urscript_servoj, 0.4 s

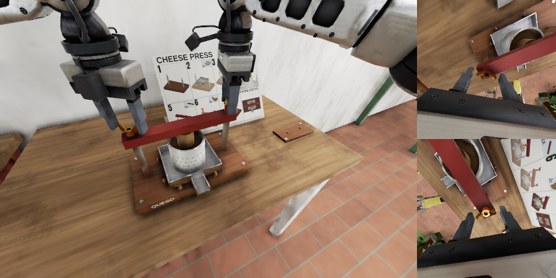R joints 107 8 -88 68 -76 101 -42, 486 -6 203, 0 0 -100, 97 22 0, 57. L joints 123 53 -99 115 -65 97 55, 366 202 204, 0 0 -100, -12 -99 0, 57. Torso joints 310. Base. Head 6 41. Camera 124 8 392, 75 8 -66, 10 -99 0
servoj([1.8720, 0.1432, -1.5305, 1.1825, -1.3195, 1.7555, -0.7263]) # right
rq_move(122) # right
servoj([2.1395, 0.9168, -1.7235, 2.0061, -1.1358, 1.6968, 0.9682]) # left
rq_move(122) # left
set_torso([0.310])
set_base([0.000, 0.000, 0.0000])
set_head([0.1009, 0.7155])

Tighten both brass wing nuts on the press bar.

servoj([1.8712, 0.1394, -1.5275, 1.1757, -1.3222, 1.7618, -0.7821]) # right
rq_move(180) # right
servoj([2.1411, 0.9186, -1.7259, 2.0070, -1.1346, 1.6944, 1.0214]) # left
rq_move(180) # left
set_base([0.000, 0.000, 0.0002])
